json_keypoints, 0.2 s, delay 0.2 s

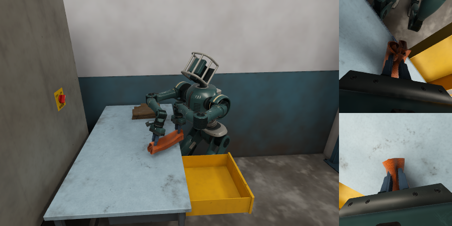R 521 75 904, 33 5 -94, 15 -99 0, 15. L 290 36 905, 5 -1 -100, -16 99 -1, 16. Base. Camera 1134 1165 1686, -51 -75 -41, -82 57 -1
{"right": {"points": [481.3, 69.6, 1017.4, 518.4, 92.9, 904.3, 523.8, 57.9, 904.5]}, "left": {"points": [283.5, 36.2, 1024.4, 287.1, 53.4, 904.3, 292.9, 17.7, 904.8]}, "base": [0.0, 0.0, 0.000]}

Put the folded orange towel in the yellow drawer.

{"right": {"points": [481.1, 68.5, 1017.5, 518.6, 89.7, 904.6, 523.3, 61.5, 904.5]}, "left": {"points": [283.4, 36.3, 1024.5, 287.5, 49.9, 904.4, 292.2, 21.5, 904.8]}, "base": [-12.9, -4.2, 0.215]}
